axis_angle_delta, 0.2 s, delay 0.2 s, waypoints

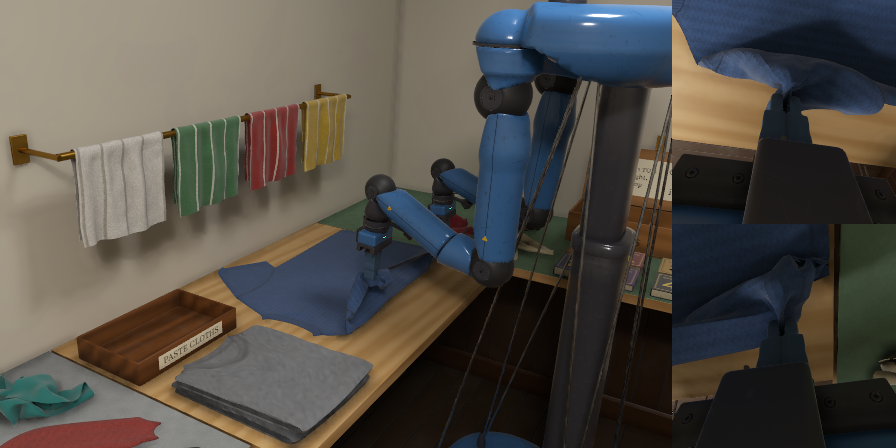R 382 -293 66, -8 0 -100, 0 -100 0, 3. L 380 181 123, 7 0 -100, 0 -100 0, 4. Base. Camera -316 1478 769, 50 -80 -33, -85 -53 2

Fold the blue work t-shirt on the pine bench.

right position: 2.5 0.0 -1.4; rotation: -0.02 1.00 -0.01 6.4; gripper: 0.0
left position: 5.0 0.0 -3.9; rotation: 0.03 1.00 0.00 1.5; gripper: 0.2
base: 0.0 0.0 0.0
